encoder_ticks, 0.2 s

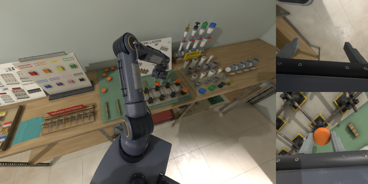R joints 42 38 -68 94 47 56 -36, 82 -643 97, 0 1 -100, 100 8 0, 41. L joints 14 -5 -4 113 -21 67 -11, 316 363 263, 0 0 -100, 0 100 0, 110. Torso joints 521. Base. Head -66 54. Camera 1 -67 745, 24 -53 -81, -91 -41 0
2523,2480,1274,3116,2580,2687,1643,41,2212,1996,2002,3334,1809,2805,1925,110,521,0,0,2048,1300,2667

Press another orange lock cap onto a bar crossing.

2657,2513,1312,3026,2606,2733,1590,31,2211,1996,2002,3335,1808,2804,1926,110,522,0,0,2048,1300,2667
